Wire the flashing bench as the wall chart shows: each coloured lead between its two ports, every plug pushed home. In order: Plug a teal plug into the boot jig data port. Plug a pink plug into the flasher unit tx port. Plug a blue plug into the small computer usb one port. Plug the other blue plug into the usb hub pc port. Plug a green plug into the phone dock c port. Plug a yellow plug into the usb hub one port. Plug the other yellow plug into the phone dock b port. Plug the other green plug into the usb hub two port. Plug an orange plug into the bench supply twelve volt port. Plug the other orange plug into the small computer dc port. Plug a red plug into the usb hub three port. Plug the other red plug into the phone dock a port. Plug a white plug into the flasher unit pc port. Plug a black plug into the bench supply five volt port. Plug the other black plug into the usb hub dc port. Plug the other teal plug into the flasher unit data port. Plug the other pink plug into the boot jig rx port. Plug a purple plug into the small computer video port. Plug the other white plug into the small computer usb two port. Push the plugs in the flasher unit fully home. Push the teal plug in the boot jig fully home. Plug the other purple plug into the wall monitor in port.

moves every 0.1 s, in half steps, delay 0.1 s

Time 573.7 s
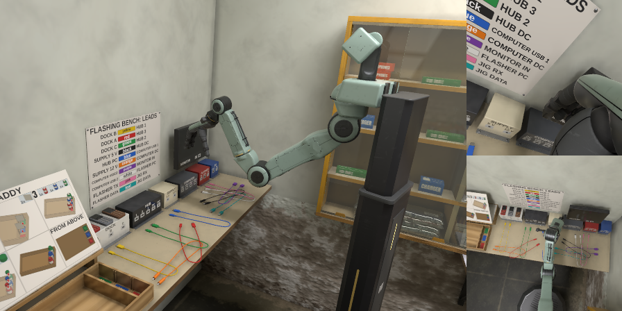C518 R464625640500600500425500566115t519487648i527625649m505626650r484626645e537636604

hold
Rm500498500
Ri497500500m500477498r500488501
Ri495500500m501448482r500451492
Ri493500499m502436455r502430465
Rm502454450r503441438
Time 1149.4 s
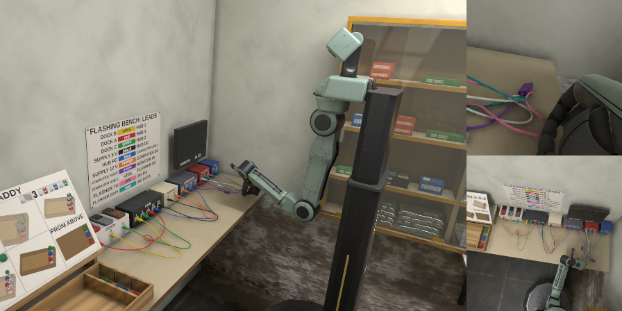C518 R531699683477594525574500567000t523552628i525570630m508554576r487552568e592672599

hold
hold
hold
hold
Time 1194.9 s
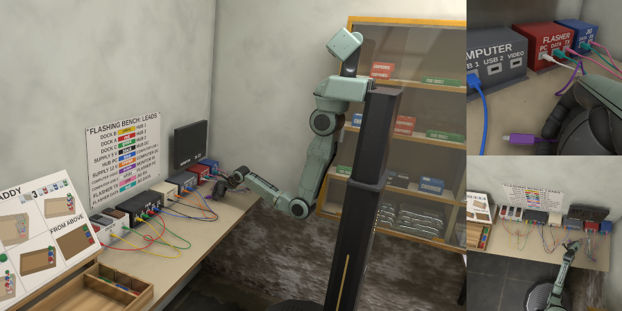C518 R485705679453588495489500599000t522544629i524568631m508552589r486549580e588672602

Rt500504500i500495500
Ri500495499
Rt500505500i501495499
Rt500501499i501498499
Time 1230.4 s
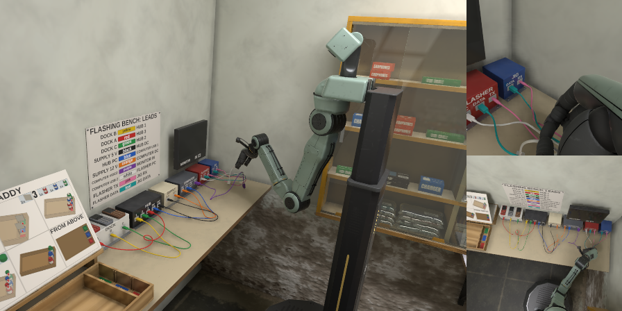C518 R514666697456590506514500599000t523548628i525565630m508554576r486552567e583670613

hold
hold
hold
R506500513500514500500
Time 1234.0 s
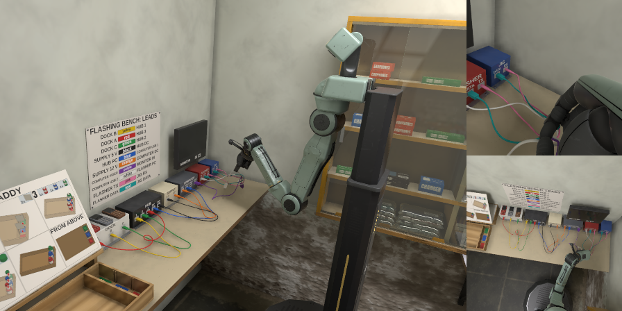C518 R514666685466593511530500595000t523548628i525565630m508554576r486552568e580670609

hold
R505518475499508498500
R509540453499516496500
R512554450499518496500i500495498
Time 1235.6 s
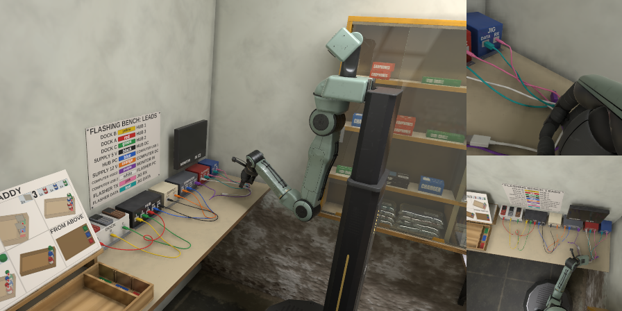C518 R522688685471595509530500595000t522549628i525563631m508554576r486552568e592672600

R454536526496474514500t500490501i499510500m500497510r500499508
R453540524494474516500t500490502i499510501m500499506r500497509
R458546519494474516500t500493501m500500503r500499506
R464550513494474516500t500497500m500501505
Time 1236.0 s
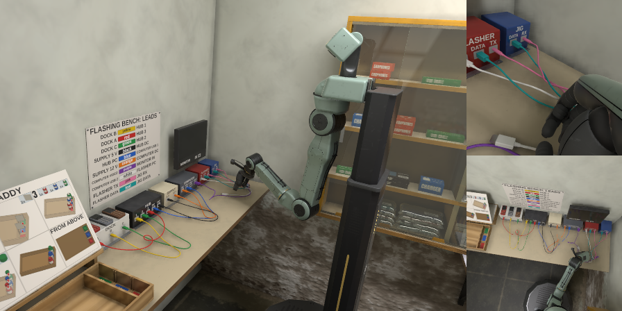C518 R513695689462593499513506599002t522541628i524572631m508552585r486550576e591672602

R479544506497482511500
R494532502t500501500i500499500
R500520500501498502500
R500512500
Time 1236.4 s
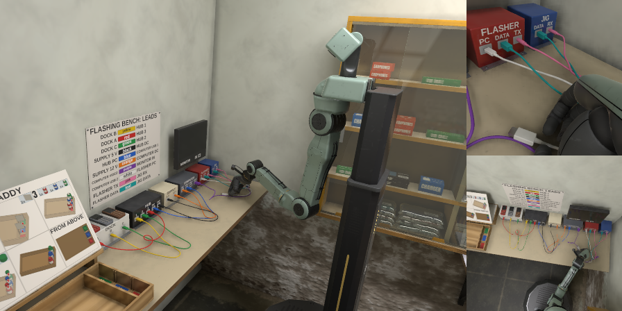C518 R507705691456590491499510600006t522538628i524575631m508552589r486549579e592672602

hold
hold
R498506499
R496502499i499500500
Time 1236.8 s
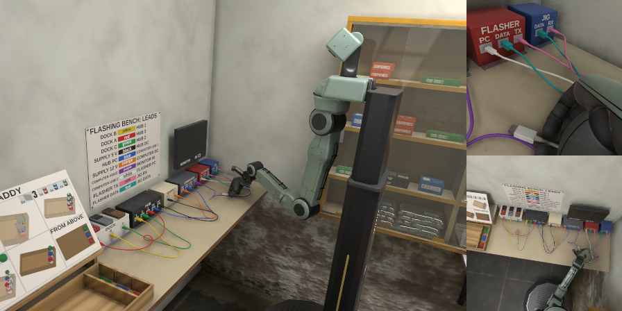C518 R507705691456589491499509600005t522539628i524573631m508552589r486549579e592672602

Rt500500501
Rt500499501
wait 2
Rt500502500i500497500
Rt500504500i501495500
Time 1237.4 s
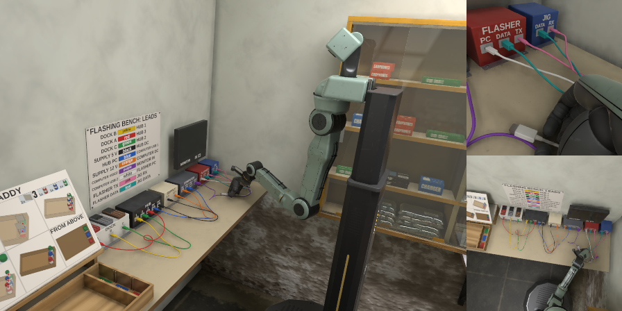C518 R507705691456589491499509600004t522540628i524573631m508552589r486549579e592672602

hold
Rt500503500i501495500
Rt500503500i501495500
Ri500495500
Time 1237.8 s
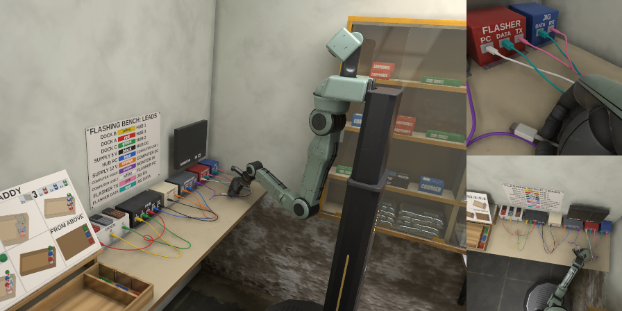C518 R507705691456589491499509600000t523543628i525567631m508553589r486549579e592672602

Rt499503501i500495500
Rt499503500i500495499
Rt500504501i501495499
Rt500501499i501498498
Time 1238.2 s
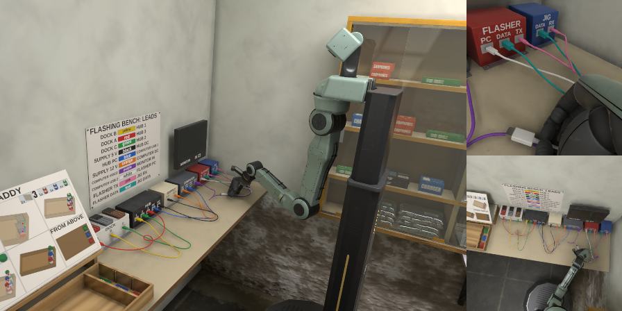C518 R507705691456589491499509600000t523545629i525563631m508553589r486549579e592672602

Rt500504498i501495497m500500497r500500498
R500504500t500506497i501494496m500499496r500500496
hold
R500498500m500500496r500500497
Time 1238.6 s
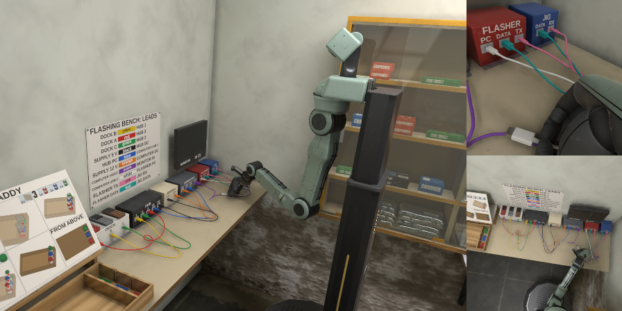C518 R507705691456589491499509600000t523546628i525563631m508552586r486549577e592672602

R500492500m500500496r500500497
R496482501502506499500m500500496r500500497
R492472502506518500500m500500496r500501497
R492474502508520500500m500500496r500501497
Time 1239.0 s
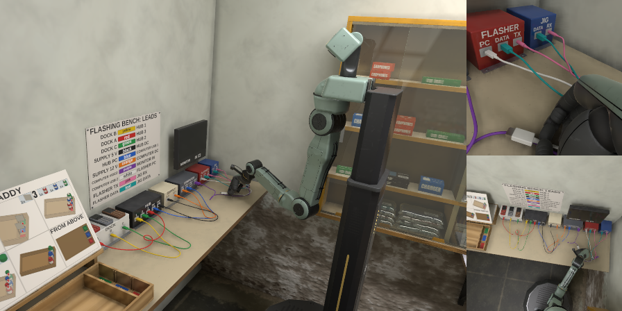C518 R506703691456590494503508600000t523546629i525563631m509552582r486549573e591672603

R494488502m500500496r500501497
Rm500501497r500501497
Rr500501497
Rm500502498r500501498
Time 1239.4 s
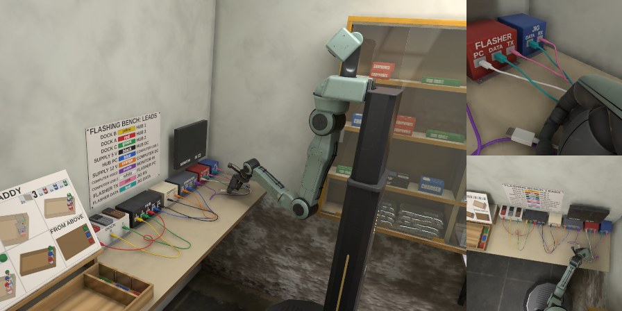C518 R505700691456590500510505599000t523546629i525563631m509553577r486550569e590672602

R488478495502506499500r500501499
R467440489506516498500
R441428484510524497500
R417446481510526497500
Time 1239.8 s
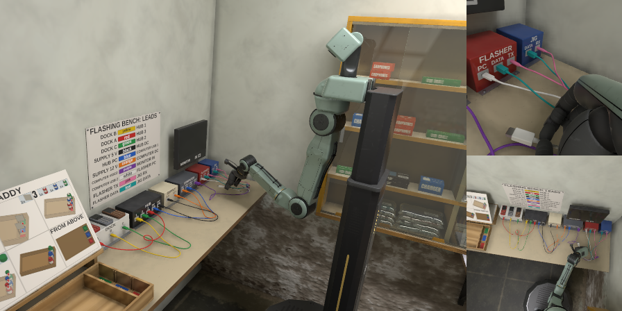C518 R501692690456590506518502598000t523546629i525563631m509554575r486551568e588672604

R401474482510526497500
R394500486509526495500
R402522494507524496500
R422538504507522496500
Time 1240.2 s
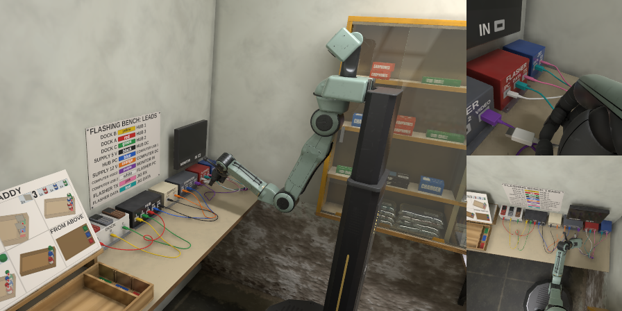C518 R479688687461590521537494593000t523546629i525563631m509554575r486551568e570668609

R439544512506520498500
R457532511504512499500
R477518507
R493506504
